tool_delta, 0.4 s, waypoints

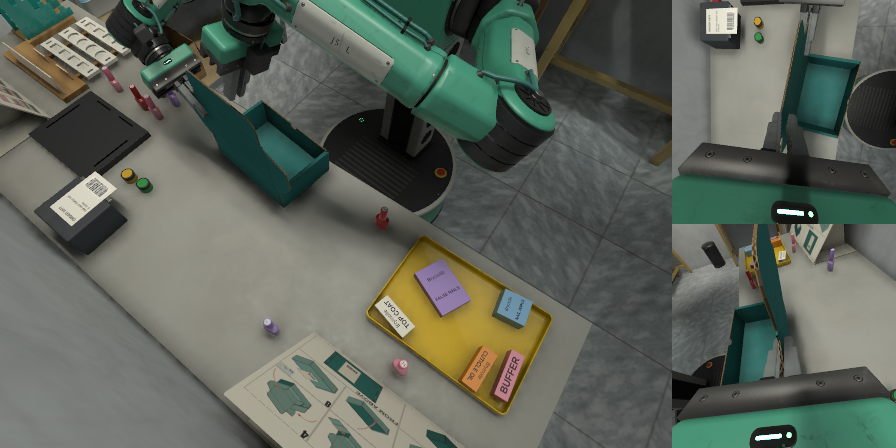R -279 585 570, 62 53 -58, -69 3 -72, 2. L -170 445 478, -36 93 1, 65 24 72, 9. Base. Camera 752, -1 89 46, 100 1 0

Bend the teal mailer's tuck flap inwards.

R496500503500500500498 L507483540500500501491 B500500499
